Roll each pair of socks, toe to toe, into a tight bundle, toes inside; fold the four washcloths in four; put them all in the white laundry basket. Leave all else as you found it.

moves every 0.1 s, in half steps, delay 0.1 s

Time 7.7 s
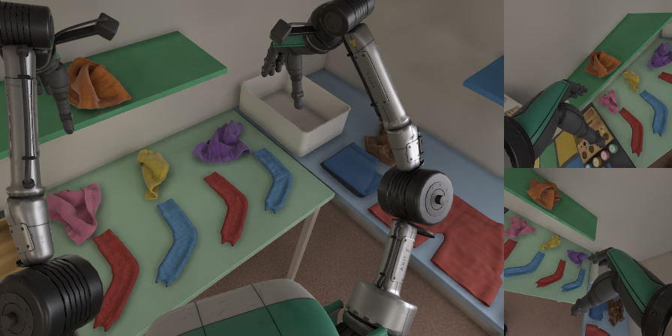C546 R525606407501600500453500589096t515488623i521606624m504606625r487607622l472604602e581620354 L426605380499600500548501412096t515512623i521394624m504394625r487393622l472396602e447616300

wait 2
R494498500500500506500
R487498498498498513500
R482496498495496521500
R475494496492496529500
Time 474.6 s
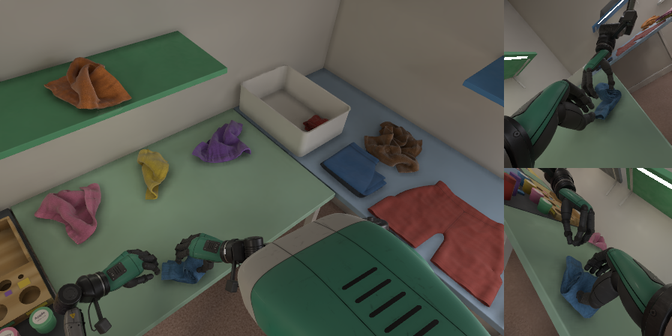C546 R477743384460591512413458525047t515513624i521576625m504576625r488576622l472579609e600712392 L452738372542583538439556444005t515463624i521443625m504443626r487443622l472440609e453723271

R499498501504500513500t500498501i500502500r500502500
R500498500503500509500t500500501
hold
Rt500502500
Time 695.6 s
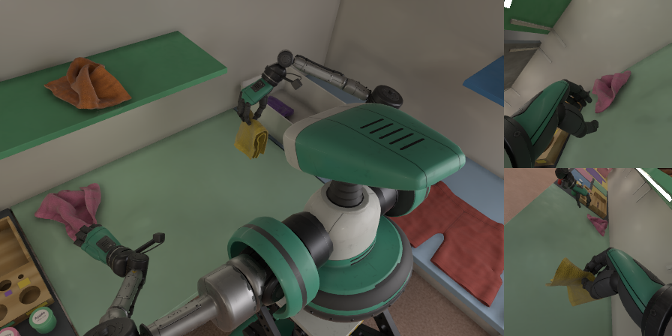C546 R519696494500600500411500454005t516542621i521562625m504561625r487558622l472559610e615667482 L411736395454581536564559450039t515481624i521426626m504426626r487426622l472423609e459662297

R536456532500516500500
R534462537500518500500
R530470543500520500500
R528478551500524503500e521488494
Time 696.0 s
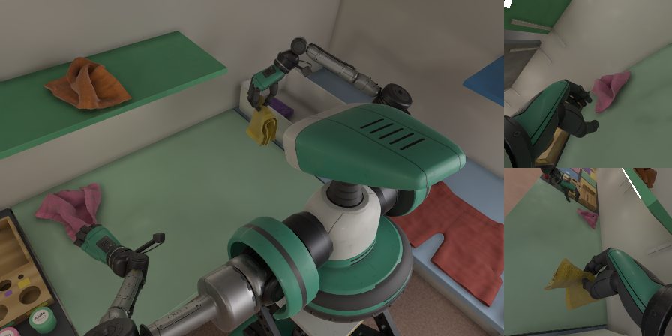C546 R527688502500600500406500466005t515542621i521562625m504561625r487558622l472559610e621664481 L411736395454581536564559450039t515481624i521426626m504426626r487426622l472423609e459662297

R526484558500526503500
R526486560500526503500
R525488562500526503500
R525488562500526503500
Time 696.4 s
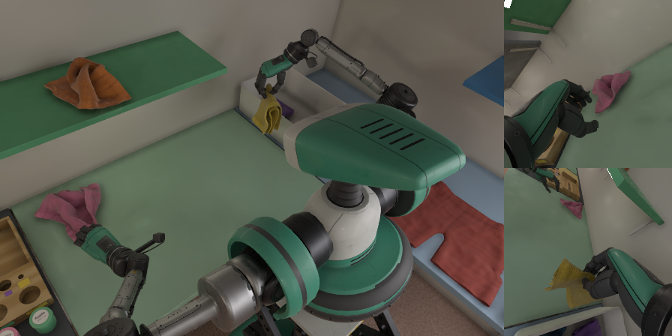C546 R532684514498600500401498485005t515542621i521562625m504561625r487558622l472559610e624663480 L412736395454581536564559450039t515481624i521426626m504426626r487426622l472423609e459662297

R525488562503526503500
R525490562503528503500
R523490560500528503500
R523490560500526503500
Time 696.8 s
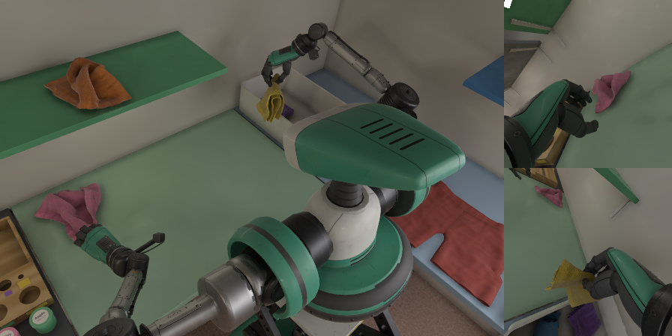C546 R537682528496600501400496505005t514542621i521562625m504561625r487558622l472559610e625662480 L411736395454581536564559450039t515481624i521426626m504426626r487426622l472423609e459662297

R523490560500526503500
R521494560501526504500e496490501
R516500559503524503500
R514504558504524504500
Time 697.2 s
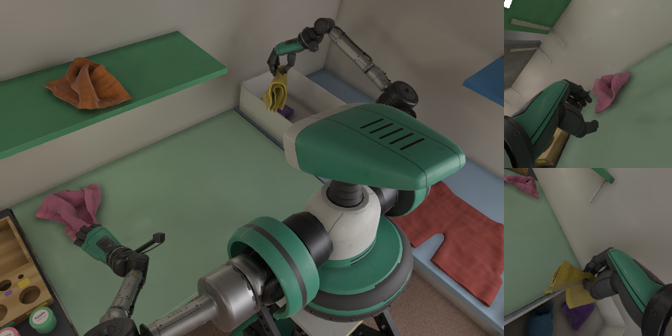C546 R542681541493600501403493524005t514542621i521561625m504562625r487558622l472559610e624661480 L411736395454581536564559450039t515481624i521426626m504426626r487426622l472423609e459662297

R511508558504524504500
R509510560504522504500
R508512558503522506500
R508512555503522506500
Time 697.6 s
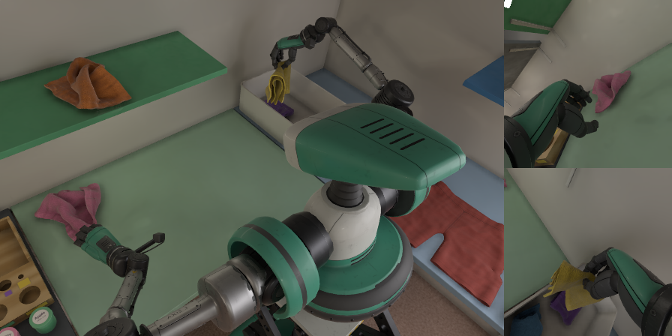C546 R544683554491599505409490539004t513542621i521561625m504562625r487558622l472559610e621661481 L412736395454581536564559450039t515481624i521426626m504426626r487426622l472423609e459662297

R509512557504524504500
R508512558504524504500
R508512558504522504500
R508512553504520504500
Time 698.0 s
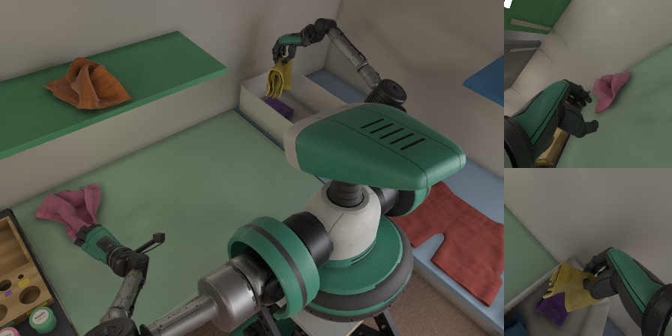C546 R545686566488599508417485554004t513542621i521561625m504562625r487558622l472559610e616661482 L412736395454581536564559450039t515481624i521426626m504426626r487426622l472423609e459662297

R506506533503514503500
R502502511
hold
hold
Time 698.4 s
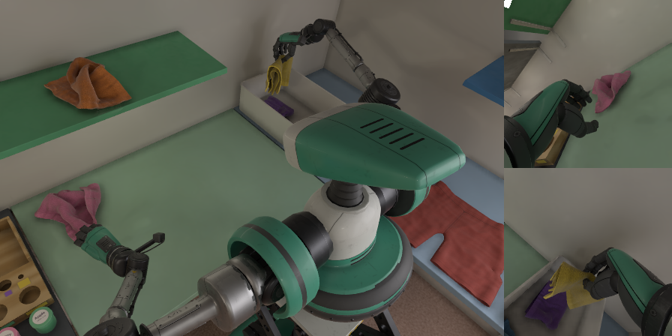C546 R546687572487599510422483560004t513542621i521561625m504562625r487558622l472559610e611662483 L411736395454581536564559450039t515481624i521426626m504426626r487426622l472423609e459662297

hold
R500498500
hold
hold
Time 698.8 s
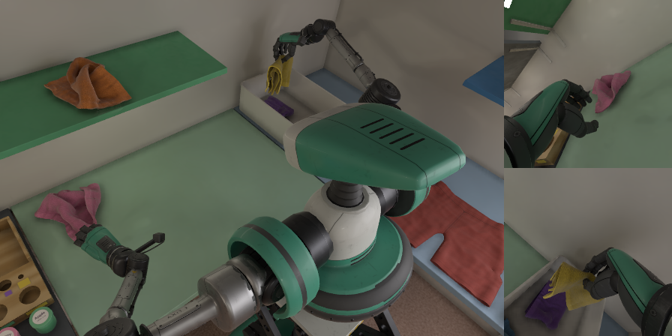C546 R546687572487599510422483560004t513542621i521561625m504562625r487558622l472559610e611662483 L411736395454581536564559450039t515481624i521426626m504426626r487426622l472423609e459662297

hold
hold
hold
hold
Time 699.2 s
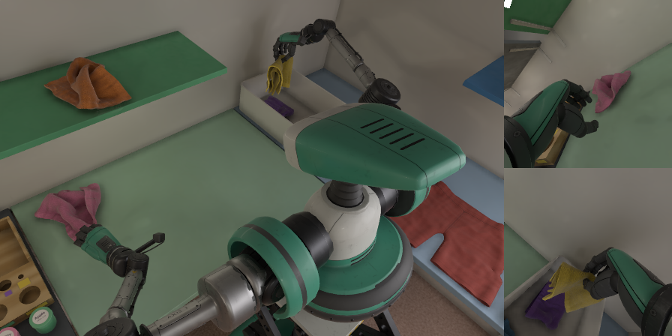C546 R546687572487599511422483560004t513542621i521561625m504562625r487558622l472559610e611662483 L411736395454581536564559450039t515481624i521426626m504426626r487426622l472423609e459662297

hold
hold
hold
hold
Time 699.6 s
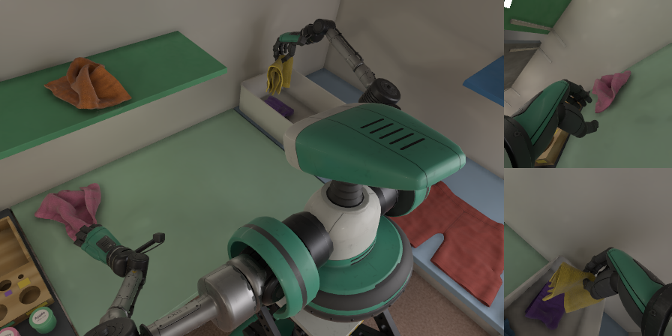C546 R546687572487599511422483560004t513542621i521561625m504562625r487558622l472559610e611662483 L411736395454581536564559450039t515481624i521426626m504426626r487426622l472423609e459662297

R496516507503502503500
R492532515504504504500
R491540519504506507500t504512496
R489540518505506509500
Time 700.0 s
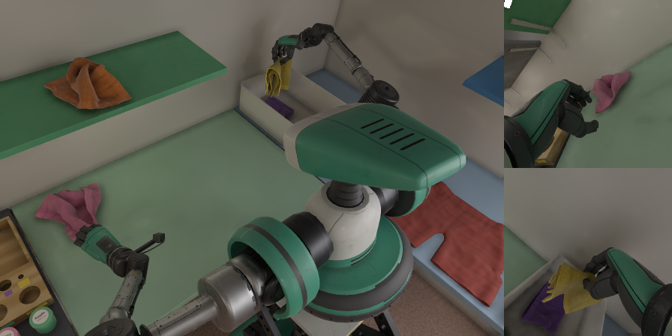C546 R545691574485598512423481561004t513542621i521561625m504562625r487558622l472559610e611663483 L412736395454581536564559450039t515481624i521426626m504426626r487426622l472423609e459662297

R489540518507506507500
R491538517505506506500i499490497r500499500l500499500e497512500
R491538517505506506500t504513495m500494498
R489538518505506506500i499489497
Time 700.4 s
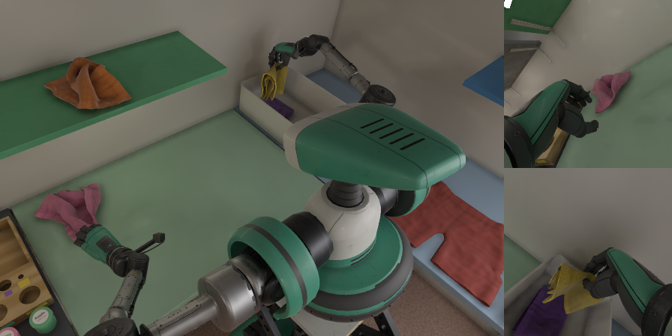C546 R543700578481597517427474564004t513542622i521561625m504562625r487557622l472559610e610667483 L412736395454581536564559450039t515481624i521426626m504426626r487426622l472423609e459662297

R489540518505506506500
R489538518507506507500r500499499
R494538517507506507500t504514495l500499500
R494536511505506506500m500494498
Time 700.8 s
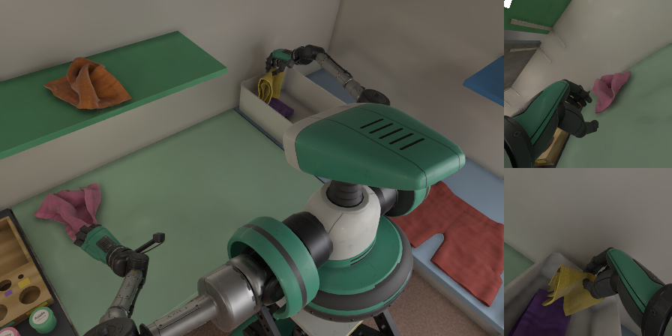C546 R540708582477595522431468565004t513542622i521561625m504562625r487557622l472558610e607671483 L411736395454581536564559450039t515481624i521426626m504426626r487426622l472423609e459662297

R498532507504504504500i500489496r500499500
R504528502506502503500m500493497
R509526495506500503500i499488496
R512526489504500504500r500499500
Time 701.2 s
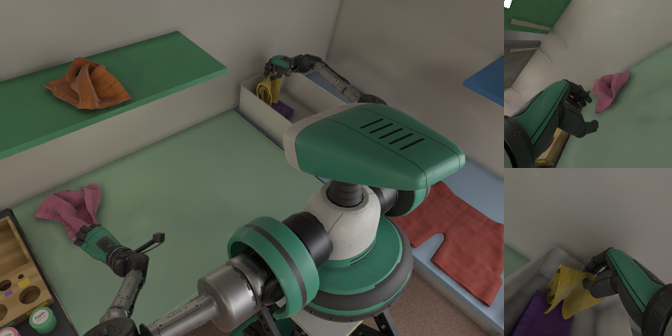C546 R540715584475593526434464566004t513542622i522561625m504562626r487556622l472557609e607676483 L411736395454581536564559450039t515481624i521426626m504426626r487426622l472423609e459662297

R513526485
R516524482503500503500
R519522479504500504500t504514494
R521524475
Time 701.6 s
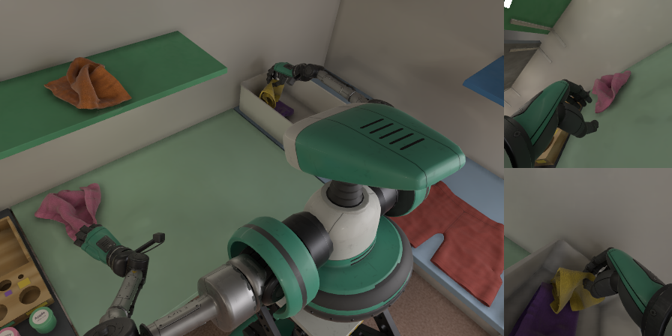C546 R543721581472592528435461564004t513542622i521561625m504562625r487556622l472557609e615679481 L411736395454581536564559450039t515481624i521426626m504426626r487426622l472423609e459662297

R521524475
R518526478497498500500
R516526479
R516526479497498497500
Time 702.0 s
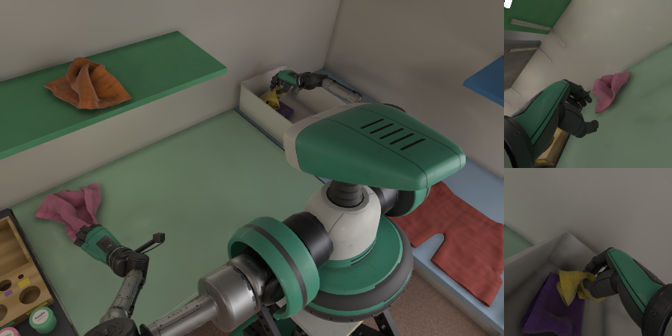C546 R547726576471592528434460564004t513542622i521561625m504562625r487556622l472557609e623680479 L412736395454581536564559450039t515481624i521426626m504426626r487426622l472423609e459662297

R519526479
R518526478497498497500
R518526478493498496500e517492495
R518528478492500494500
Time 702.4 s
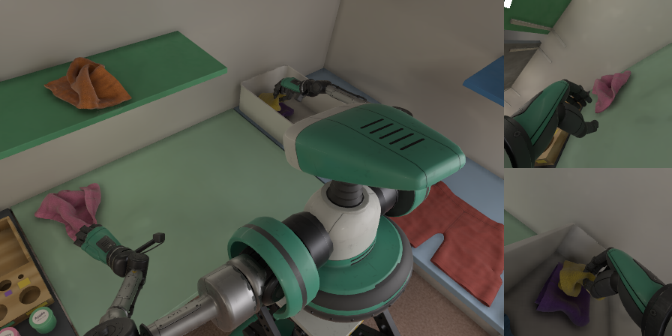C546 R551732571473593526433463564004t513542622i521561625m504561625r487556622l472557609e629681477 L412736395454581536564559450039t515481624i521426626m504426626r487426622l472423609e459662297

R518528481492500491500
R516528479492500491500
R515528481492500491500
R512528483493500493500
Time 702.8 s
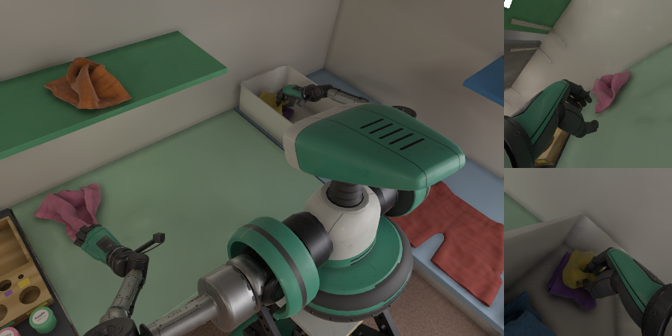C546 R555738567479596520431470566004t513542622i521561625m504561625r487556622l472557609e631680477 L411736395454581536564559450039t515481624i521426626m504426626r487426622l472423609e459662297

R507518490
hold
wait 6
R500502500499500499500
R501502499
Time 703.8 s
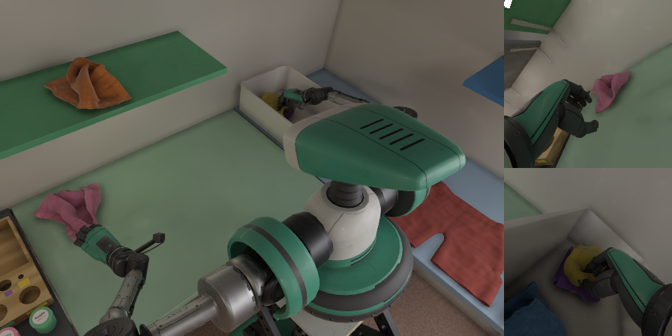C546 R556741565481596518430473567004t513541622i521561625m504561625r487556622l472557609e632680476 L411736395454581536564559450039t515481624i521426626m504426626r487426622l472423609e459662297

Rt504509496i500491497m500495498r500501500l500501500
Rt503498500i500497499m500499499r500504500l500505500
R503502500t502491502i500502500m500502500r500507500l500506500
Rt502491502l501506500
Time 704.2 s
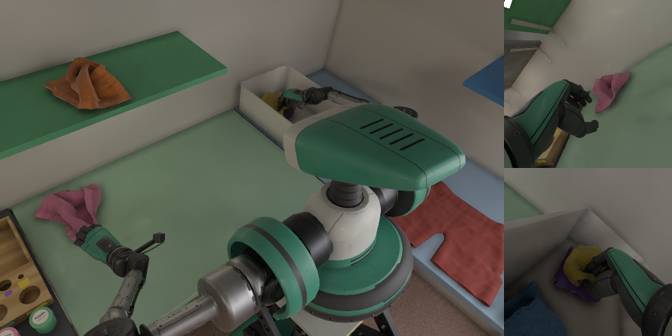C546 R556741565481597518430474567006t514540622i521560625m504561625r487557622l472559609e632680476 L412736395454581536564559450039t515481624i521426626m504426626r487426622l472423609e459662297

R503502500t501488502i500506500m501505501r500507500l501507500
Rt501492501i500504500m501503501r500503500l500504500
R501502499t500494500i500508500m501507500r500506500l500506500
R501500499t500500499i500505500m500504500r500502500l500502500
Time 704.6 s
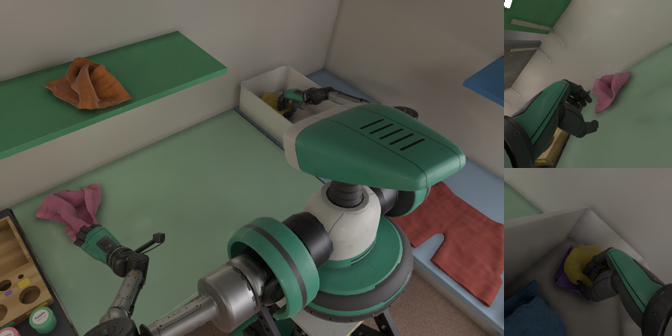C546 R557741565481597518430474567022t515527625i521565625m504565625r487565622l473567610e633680476 L412736395454581536564559450039t515481624i521426626m504426626r487426622l472423609e459662297

R501500499499500499500t499496500i500509500m500509500r500506500l500506500
Rt500498500i500506500m500506500r500503500l500503500
R500500500t500494500i500510500m500510500r500507500l500507500
R501498499t500497500i500506500m500506500r500503500l500503500
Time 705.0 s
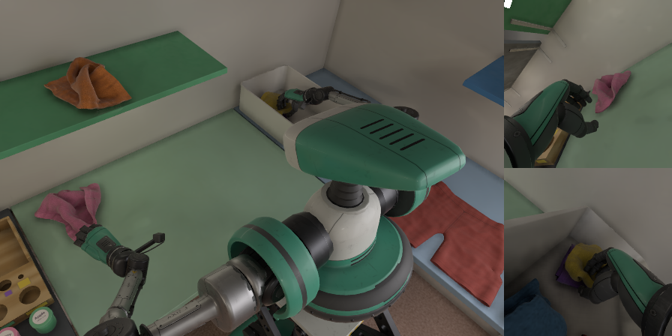C546 R557741564482597517430475567034t515524625i521573625m504572625r487570622l472572610e633679476 L412736395454581536564559450039t515481624i521426626m504426626r487426622l472423609e459662297

Rt500493500i500509500m499509500r500506500l500506500
R503498497t500495500i500505500m499505500
R503498497t500493500i500507500m499508499r500507500l500507500
R503498497m500502500r500504500l500504500
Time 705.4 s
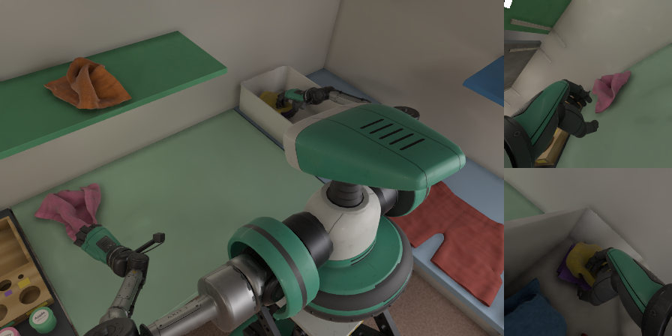C546 R558741564482597517430475567048t515518624i521582625m504581625r487576622l472578610e634679476 L412736395454581536564559450039t515481624i521426626m504426626r487426622l472423609e459662297

R502494496t500494500i500507500m500501500r500506500l500506499
R502490496
R504482496i500503500l500503500
R506476495i500499500
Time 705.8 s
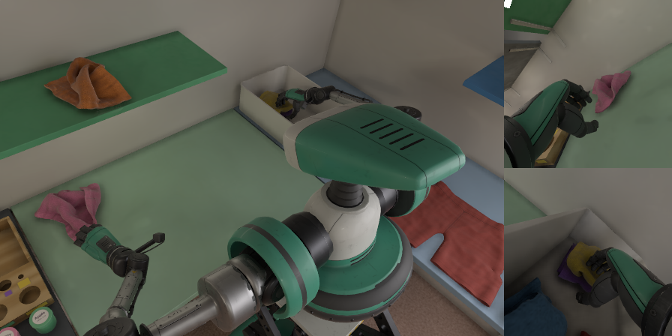C546 R558739563482597517430475567059t515511624i521588625m504584625r487583622l472585609e635678475 L411736395454581536564559450039t515481624i521426626m504426626r487426622l472423609e459662297

R506470495i500496500
R504470493i500495500
R504480496
R500492497
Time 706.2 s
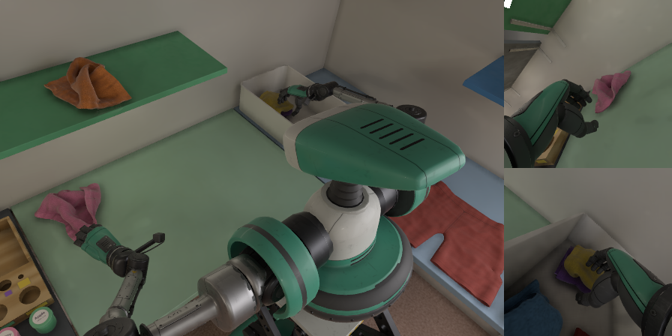C546 R559734562482597517430475567059t515510624i521585625m504584625r487584622l472586609e638676474 L411736395454581536564559450039t515481624i521426626m504426626r487426622l472423609e459662297

R500498500
hold
R500494500t500501500i500498500m500498500r500499500l500499500
R501474499t500504500i500497500m501499500
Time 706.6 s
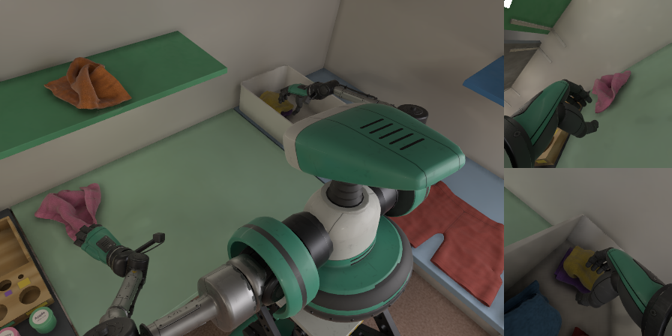C546 R559733562482597517430475567058t515510624i521584625m504584625r487584622l472586610e638676474 L411736395454581536564559450039t515481624i521426626m504426626r487426622l472423609e459662297

R501450499499500499500t500502500m500498500r500498500
R502438496497500497500t500504500i500498500m500499500l500499500
R502438496497500497500t500508499i500495500m500497500r500498500l500498500 L500500500
R501438499497500497500t500501500i500499500m500500501
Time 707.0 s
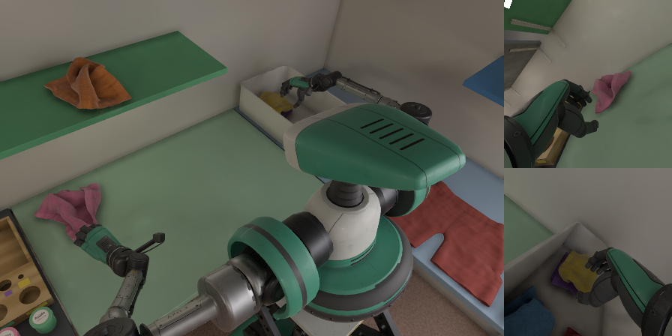C546 R560723561483597516430476567052t515514624i521581625m504582625r487582622l472584610e639674474 L412736395454581536564559450039t515481624i521426626m504426626r487426622l472423609e459662297

R501438499t500504500i500497500m500498500r500498500l500498500
R500438497499500499500t500497500i500501500
R503444497497500497500m500498500
R501464499t500497500
